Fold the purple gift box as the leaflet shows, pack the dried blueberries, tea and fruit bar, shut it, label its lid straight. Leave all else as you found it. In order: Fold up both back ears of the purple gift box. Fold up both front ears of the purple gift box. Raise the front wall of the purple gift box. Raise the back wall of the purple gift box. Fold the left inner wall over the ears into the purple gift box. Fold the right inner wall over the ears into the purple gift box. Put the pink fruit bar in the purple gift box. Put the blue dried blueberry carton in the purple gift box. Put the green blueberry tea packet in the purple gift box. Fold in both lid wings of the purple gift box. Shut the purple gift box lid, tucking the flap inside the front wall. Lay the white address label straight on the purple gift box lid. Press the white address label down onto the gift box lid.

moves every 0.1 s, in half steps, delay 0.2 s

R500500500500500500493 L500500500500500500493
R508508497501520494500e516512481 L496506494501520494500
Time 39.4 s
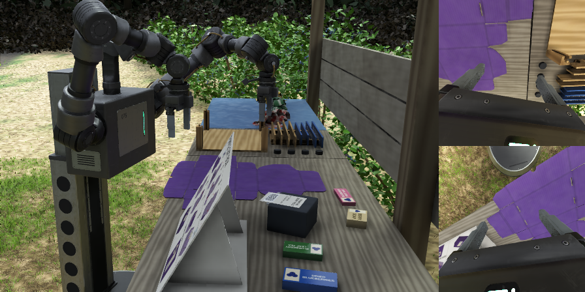C515 R464591617500600501534500594110e410502579 L544595696500600500534500594110e495523737

R522520496500550487486e539530459 L489518486501550485490
R531530491501570480500e540530462 L486522479502570479500
R535530489505574478493e526520480 L485522477503574477493
R534528490507574477500e517512488 L482520473505574476500
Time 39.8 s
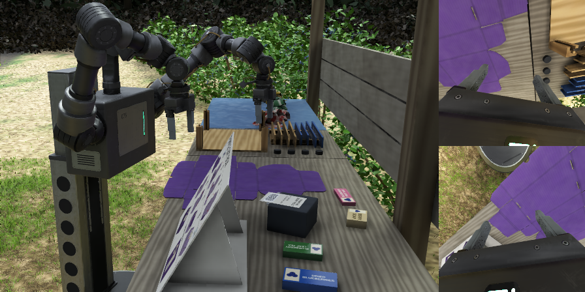C515 R466593617504600500550498587096e414505575 L543596695505600500550497587096e494523740

R535528493510574476493e517512493 L482518473510572476493e502508519
R536530491513574475500e520512497 L484516470513572475500
R536530491514572476493e521512499 L486518470514572476493
R536530491519572476500e524510501 L484516470517572475500
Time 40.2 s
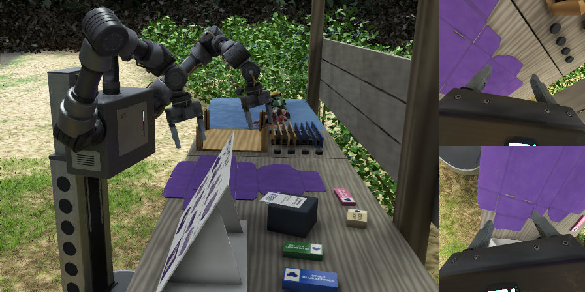C515 R475600615523597498589480541082e419509572 L539601689525597497589479542082e493523745

R533530492522570475494e527512505 L483514471520570474493
R533532492522570473500e529512508 L483514471522570473500
R533534492525570472493e533514514 L485516472525568472493
R536532496528568472500e536514518 L485514472527568473500
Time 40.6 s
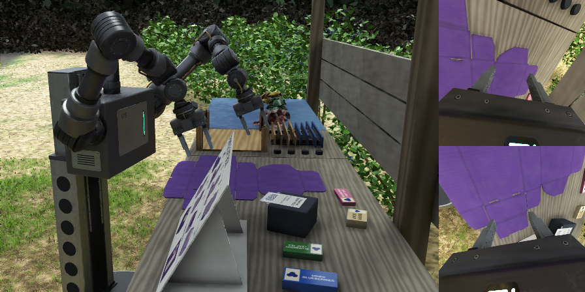C515 R483607613538592495592462487069e424511572 L535605682540591492590459487068e492521744

R534532495530568472493e540516523 L485514472530568472493
R534532495532566472500e542518528 L485514472532566472500
R532534494535566471493e544518533 L483514471532564472493
R530534493535564471500e545520540 L483514471535562471500
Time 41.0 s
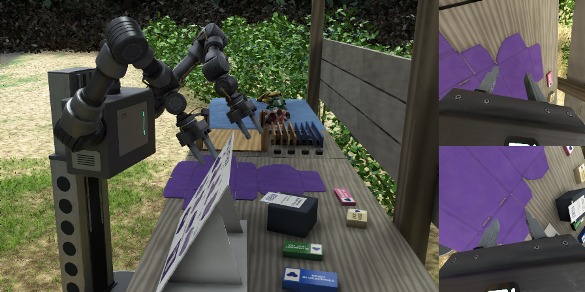C515 R490614611552585490563454437055e432514576 L532608676553584487561451438055e491520739

R532534494537562472493e548524547 L485514472538562470493
R531534491538562470500 L487514473539560468500
R532534489539562468493 L488514471540558469493
R532536489541560467500 L486516470543558468500
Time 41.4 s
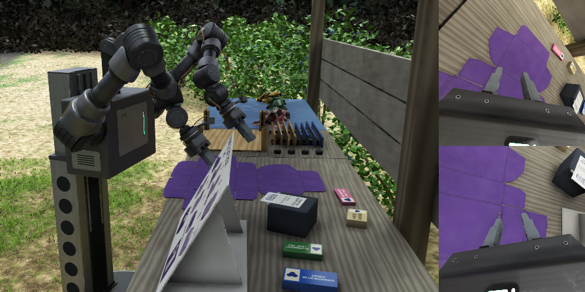C515 R496620610562577485523464410041e442519584 L529611671563576482521461410041e490519730

R531538487541558467500e555554546 L488514471543556468500
R523530489531544473500e546550532 L489512477532540476500
R509512496513520487500e522526518 L495506488515518488500
R501500498e505506507
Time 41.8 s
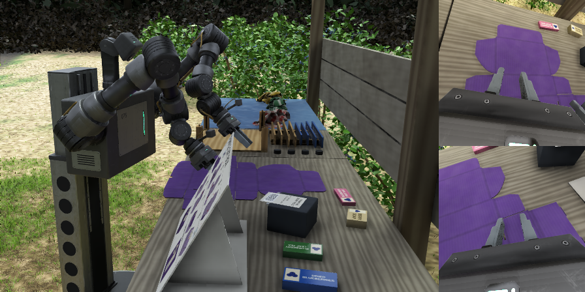C515 R504629607571566475470496405034e454528595 L526614664571566474469496405034e491520718

hold
hold
L502500501
hold
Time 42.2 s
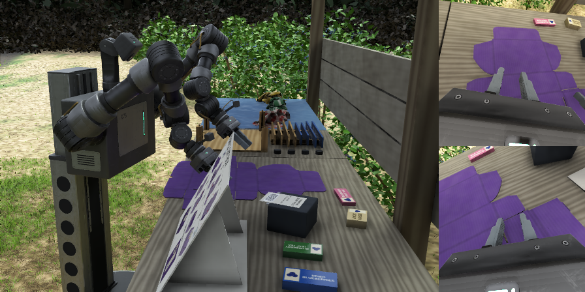C515 R504630607572564474466500406034e456531597 L525615663572564474465500406034e491521715

L502500501
hold
hold
hold
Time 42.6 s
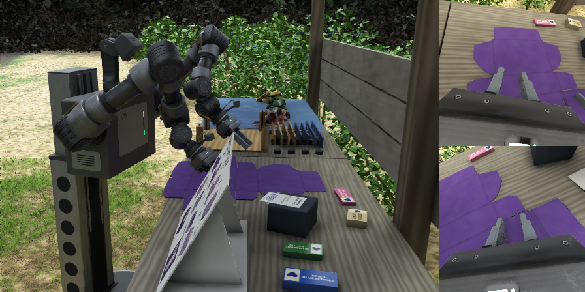C515 R505630607572564474466500406034e456531597 L526615663572564474466500406034e491521715

R500498500 L500496500
R500490500e500490500 L500488500e499488502
R500478500e500478500 L500478500e500478500
R500468500e502468501 L500468500e501468498
R500460500e500460500 L498460499e500460500
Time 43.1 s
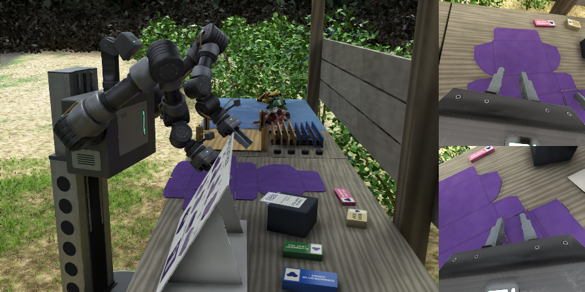C515 R505628607572564474466500406034e456530597 L526613663572564474466500406034e491520715

R500450500e496452498 L498452499e497454505
R498448499e494452495 L499450502e496454507
R498454499e497456496 L499454502e500456504
R500458500e500458500 L500456500e499458502
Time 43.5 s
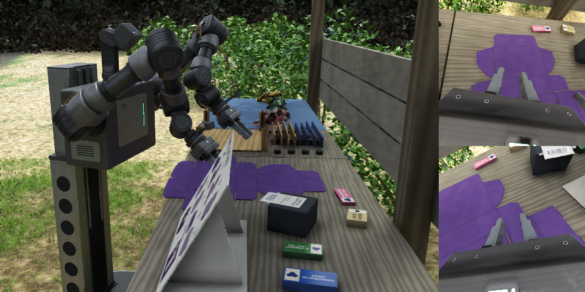C515 R505621607572564474466500406034e456522597 L526605663572564474465500406034e490512716

R502460501e502460501 L501460498e501460498
R500460500e502460501 L500462500e500460500
R499458502e500458500 L498460499e499458502
R500458500e500458500 L500458500e499458502
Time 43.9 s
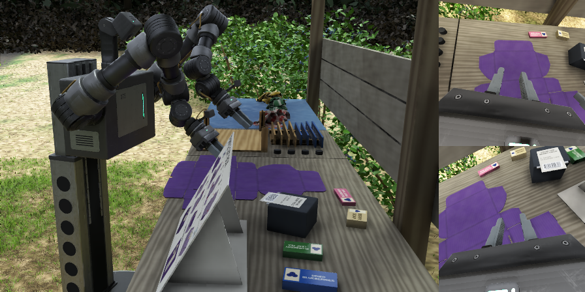C515 R505610607572564474466500406034e455512596 L526594663572564474466500406034e490502717

R500462500e502462501 L500460500e503460499
R500460500e502460501 L500460500e500460500
R500460500e500460500 L500460500e500460500
R500458500e498458499 L500458500e499458502
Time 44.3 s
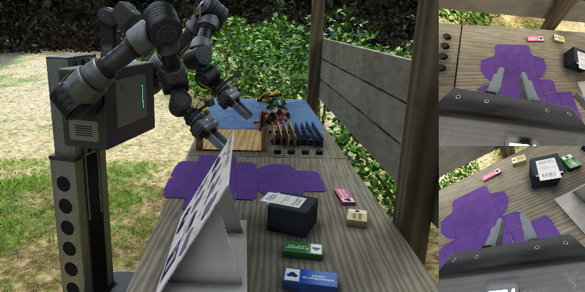C515 R505601607572564474466500406034e455504596 L526586663572564474466500406034e490494717

R500460500e502460501 L498460499e500460500
R500460500e502460501 L498460499e501460498
R500462500e502460501 L500462500e501460498
R500460500e500460500 L500460500e499458502
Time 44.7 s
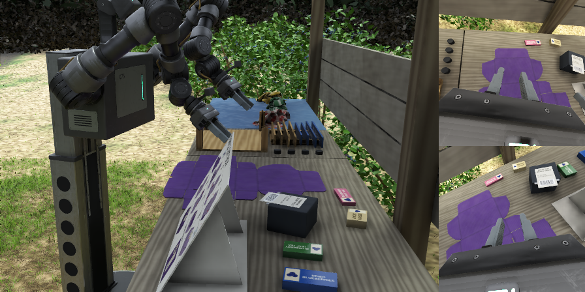C515 R505593607572564474466500406034e455495596 L526578663572564474466500406034e490485717

R500460500e500460500 L500460500e500460500
R498458499e500460500 L500460500e502460501
R498460499e502462501 L500462500e503460499
R500462500e502460501 L500460500e501460498
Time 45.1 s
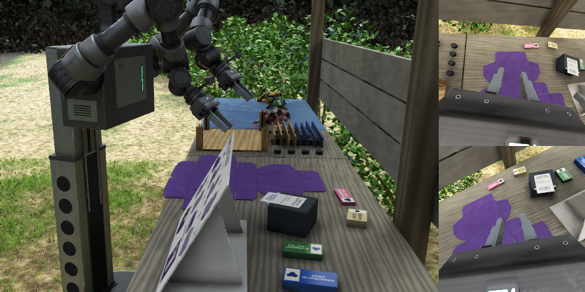C515 R505584607572564474466500406034e455486596 L526568663572564474466500406034e490476716

R500468500e505466503 L500466500e502462496
R500474500e509472505 L500474500e505468491
R500484500e505484503 L500486500e504482493
R500494500 L500494500
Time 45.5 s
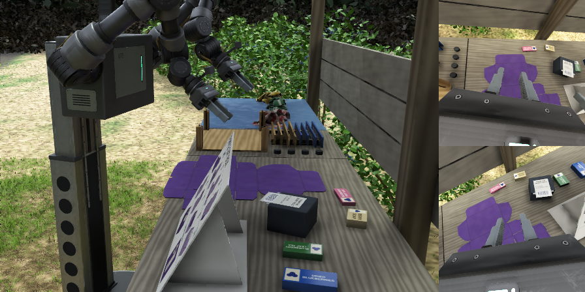C515 R505576607572564474466500406034e456478597 L526560663572564474466500406034e490468716

hold
hold
hold
B497500503
B486500513
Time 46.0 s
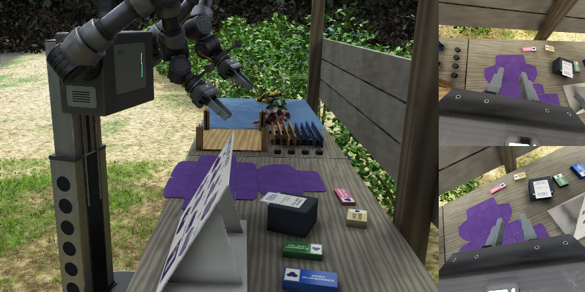C515 R505575607572564474466500406034e457476597 L526559663572564474466500406034e491465715

B471499528
R492494507 L489494508 B461499539
B459499539
B466499531
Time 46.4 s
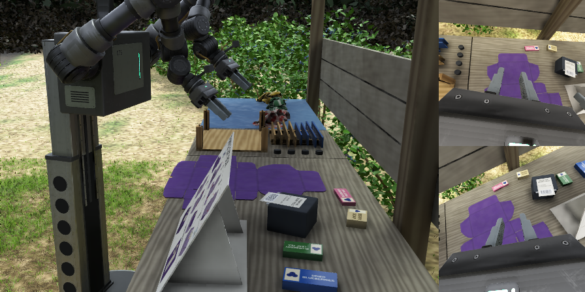C515 R503576612572565477470500405034e454476602 L523560670572565477469500405034e483465721

B483500517
R513508487 L515508488
hold
hold
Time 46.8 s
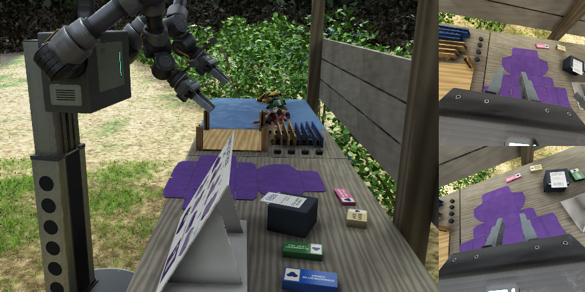C515 R491573630575563483478499402034e447476613 L505558689576563483478500402034e465465734

hold
hold
hold
hold
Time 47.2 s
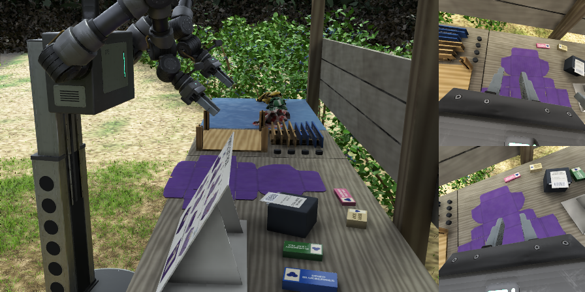C515 R495575627574565483478500402034e448476612 L509560686575565483478500402034e466465733

hold
hold
R513540475502498514500e525546412 L510552512502498514500e544544529
R526582448503496530500e537592337 L519602525503496530500e582596559
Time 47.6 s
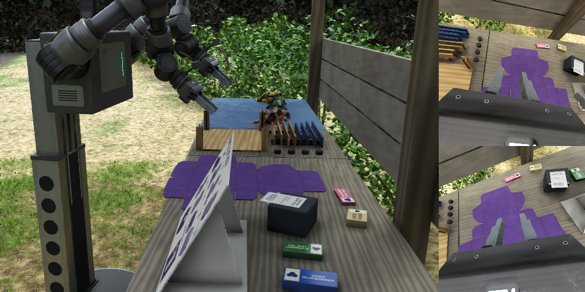C515 R494575628575564483478500402034e447476612 L507559687575564483478500402034e466465733

R541608429503494538500e528620317 L531632527503494538500e587616567
R547608425506494537500 L537632521503494538500e573622564
R538604430506494537500 L529628523504494536500e559620557
R531596435504494536500e494600414 L520622532504494536500e544608542
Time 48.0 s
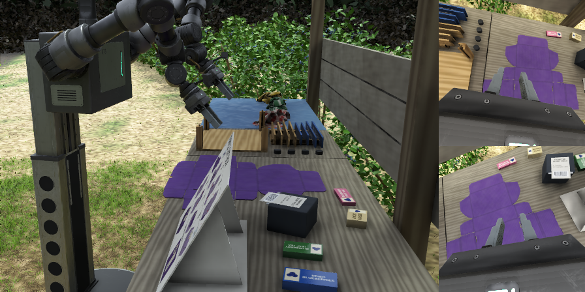C515 R499589619563577486481497402034e453492586 L511577691563577486481498402034e479481743

R529592438505492534500 L520616532505494534500e533600528
R533598434507492535500e501594462 L523622530504494536500e529610522
R539600432507492535500e510588489 L528624525504494536500
R536600433506494537500e518584514 L528624525506494537500
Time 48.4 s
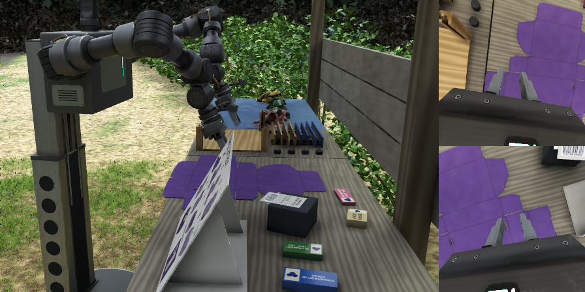C515 R506611604540591491486497401034e452513567 L517604697541591492486498401034e490505752

R532586442506494532500e525570535 L523608525506494532500e514598482
R525570450505494525500e526566547 L516588522505494525500
R515538470502496514500e516546535 L508552515502496514500
R505512489 L504518504
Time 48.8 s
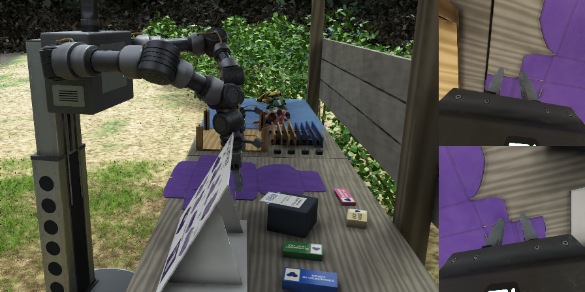C515 R514632590515599498491500400034e456530569 L523630702515599498491499400034e494527751

hold
hold
hold
hold
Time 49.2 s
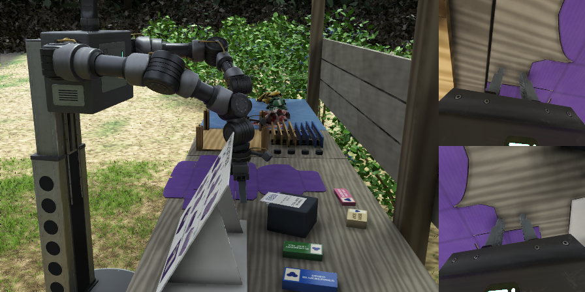C515 R516637586508600500493500400034e458536574 L524637704509600499493500400034e494533749

R504512497 L500512496
R504524497 L498524490500498500500
R503524499 L499524488
R502514501 L502514492
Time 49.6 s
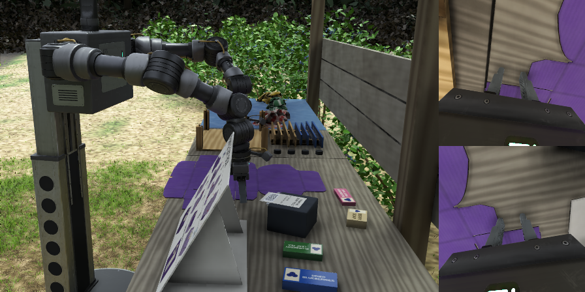C515 R516638586509600499493500400034e458537574 L524638703509600499493500400034e494534748

R502508505 L502510492
R502506510 L501510489
R501506516 L500510482
R502506519 L500508478
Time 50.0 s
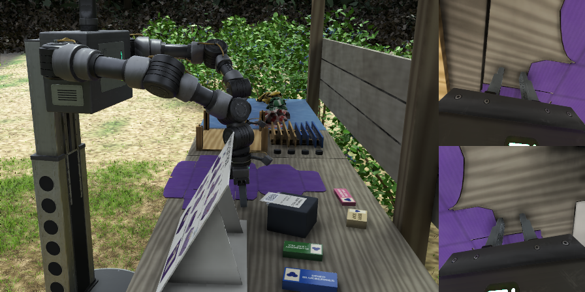C515 R516641586509600499493500400033e458540576 L524640702509600499494500400033e494536746

R502504514 L499508479
R502502510 L501506485
R502496510 L501500485
R502488510503498499500 L500492487499500497500
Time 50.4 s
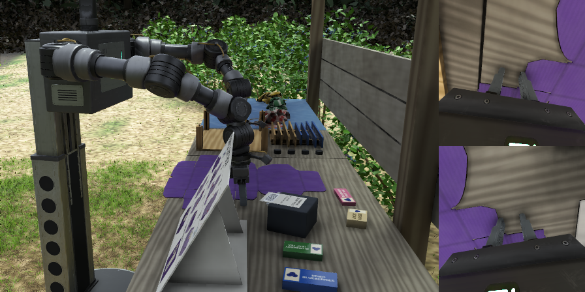C515 R516640588509600498493499400033e459539576 L524640701509600500494501400031e494536745

R503474513503498495500 L498476486498500495500
R502462519504498488500 L497462483496502489500
R501456525504498484500 L497454476495502484500
R500458527503498486500 L497456474495502484500
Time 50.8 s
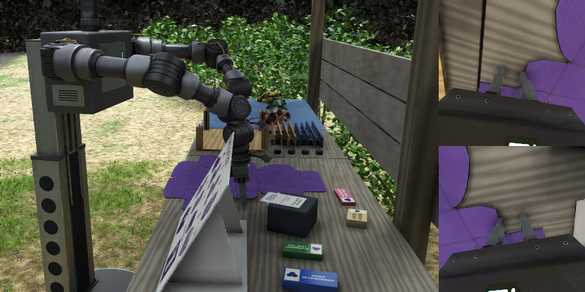C515 R516638587510599498493498400032e458537575 L524639700510599501494502400032e494534745

R500478504504500502500 L500478496496500503500
R500506478503500520500 L502506523498500521500
R502534470502500519500 L504534531499500520500
R502548483 L504548522
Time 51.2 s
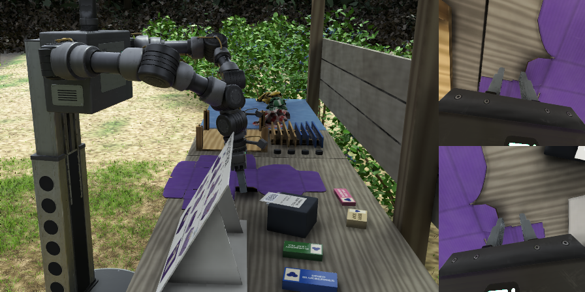C515 R516630590517599498493499400034e456531570 L524630698517598500493501400033e494529746

R497536492 L499534511
R497510496501500498500 L497510501
hold
hold
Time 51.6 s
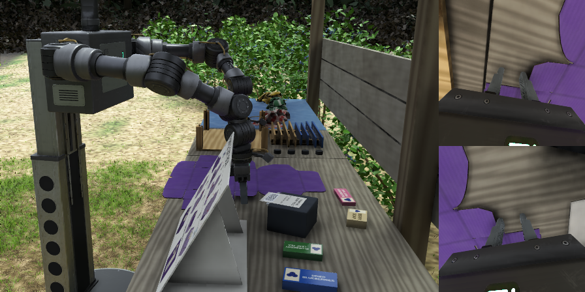C515 R517638585508600499493499400034e458538574 L524638703508600499493500400034e494535748

hold
hold
hold
hold
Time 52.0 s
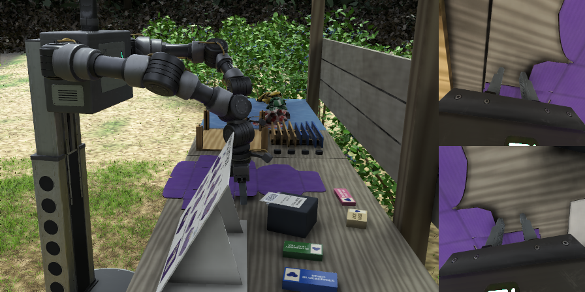C515 R516638585509600499493500400034e458538574 L524638703509600499493500400034e494535748

hold
hold
R500508504 L499510493501500498500
R500516509501500498500 L497516487499500497500
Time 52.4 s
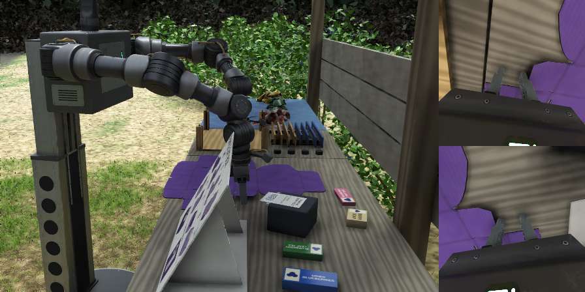C515 R516638585509600499493500400034e458538574 L524638703509600499493500400034e494535748

R500514513 L497514483
R499506515 L497506483
R500500513 L498502486
R501494507499500497500 L499498488499500497500
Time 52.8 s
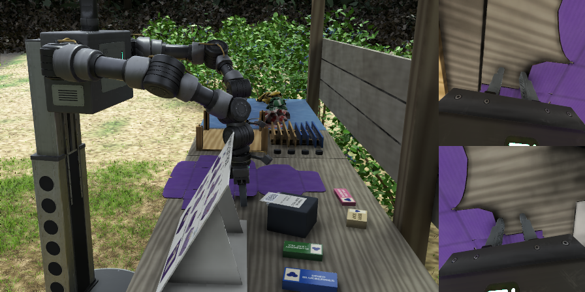C515 R516640586510600499493500400034e458539575 L524640701510600499493500400034e494536746

R500484509501500494500 L498486486498500495500
R501474512501498489500 L499474484498500490500
R502466519500498487500 L497464479497500487500
R500460527501500485500 L496460473497500483500
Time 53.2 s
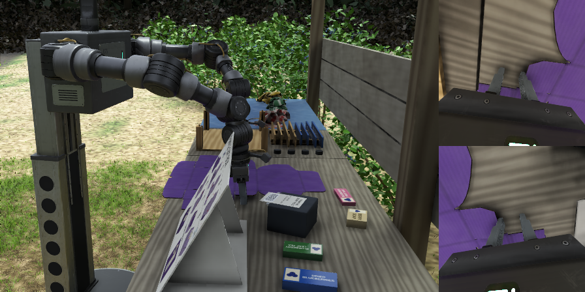C515 R516639588512599498492499400033e457538573 L524639700512599500493501400032e494536745

R500462536500500482500 L496460464497502480500
R501466543501498480500 L496464455497502480500e501474476
R502474548500498482500e495482493 L497470449497500483500
R502482555501498485500e504484509 L495478444496500485500
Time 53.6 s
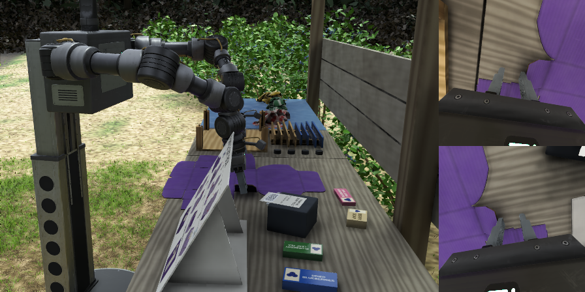C515 R517630592523597497492499400032e455532567 L524631696524597499493501400032e494530746

R505488556501500489500 L498488441498500490500
R506496564 L497498436
R502510566 L495512435
R503522560 L495524439
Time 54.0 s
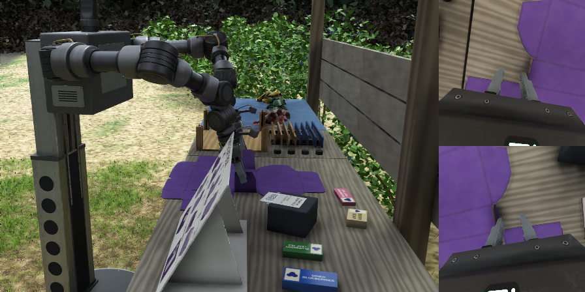C515 R517626602534594498493500400034e455529568 L523626685534594497493500400033e494527738

R502538553 L498536447
R503548542 L498548459
R503546530 L499548470
R502536519 L499538484
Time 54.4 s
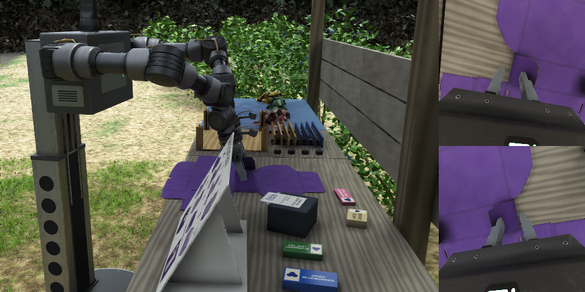C515 R518630615534594498493500400034e460533578 L522630672534594498493500400034e493532725

R498520508 L499520493
R498500504500498500493 L497500496500500500493
R492462507 L490462493e502464496
R482422509499500502488 L482422491500500500488
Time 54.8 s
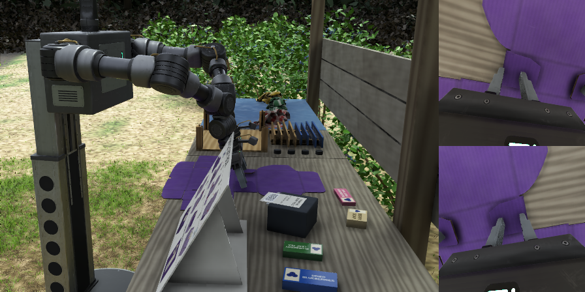C515 R519637619535594497492500400033e461539582 L522637668534594497493500400033e492538720

R464404504500500504500 L465404498501500503500
R445414499501500507503e487430473 L445414508501500507503
R420452484501500516500 L422452526501500516500
R401492470502500523503 L405492542502500523506
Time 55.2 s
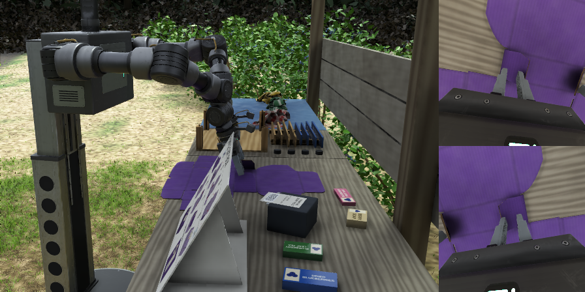C515 R515624621533594498493500400022e460529580 L518625667533594498493500400021e492528720

R394518457502500523500 L402518556503500524500
R396522448501500521500 L404524566503500521500e507510553
R404526438501500516500 L413526575501500516500e506514559
R407528431501500512504 L416528581501500512505e505520561
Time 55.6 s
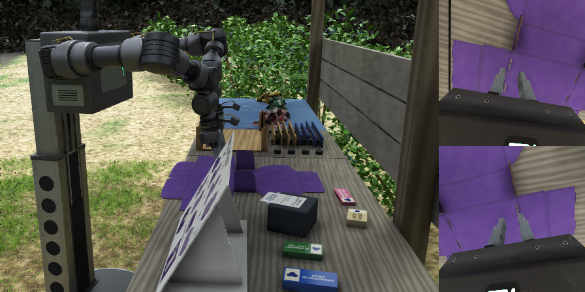C515 R495620616521598499493500400028e455523570 L499620674521598498493500400027e493524728

R413528429501500512500 L422530584502500510500e502524557
R412532426501500512500 L424534585502500510500
R417534429500500509500 L425534581501500512500
R423536434500500509500e449520445 L432536573502500510500
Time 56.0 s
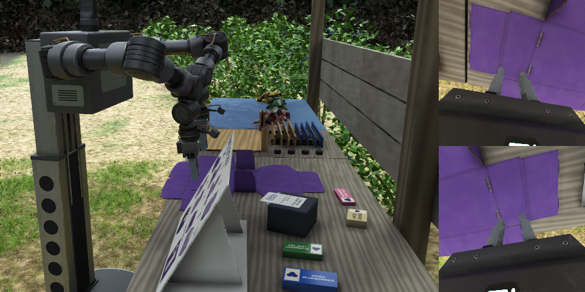C515 R478624604513599499493500400032e446526555 L484625689513599499493500400032e494528740

R451542460e471522469 L456544547502500505500
R480546483501500503503 L483546520501500503503
R498534495499500502500 L497532505
hold
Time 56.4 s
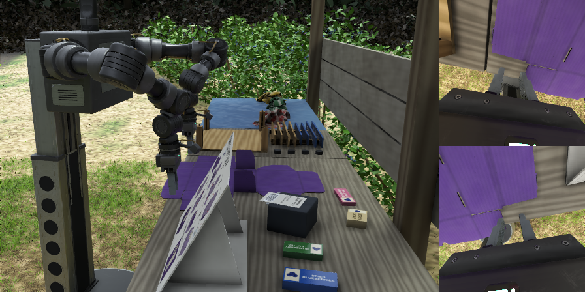C515 R460633589506600500493500400032e436530543 L468634705506600500493500400032e494536750

L500502500
hold
hold
hold
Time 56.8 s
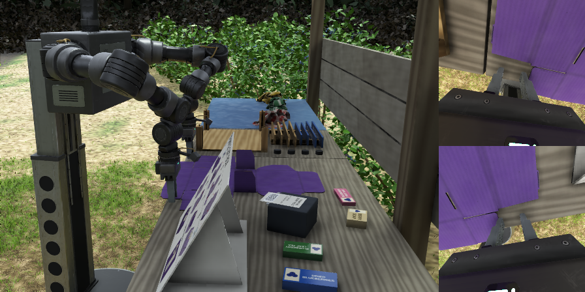C515 R460638589505600499493500400035e436533543 L468638706505600500493500400035e494540751

hold
R494500495 L496500496
R487502491500502500500 L489500490
R489510495 L492510489
